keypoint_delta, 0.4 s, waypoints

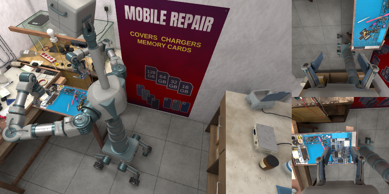R -523 1008 1060, 7 97 23, 96 0 -28, 59. L -693 937 716, -1 100 0, 36 0 93, 96. Base. Camera 2044, 1 78 63, 100 -1 0

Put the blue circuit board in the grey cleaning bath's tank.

R499499498505500498496500501 L498499498503501500502501500 B472474443
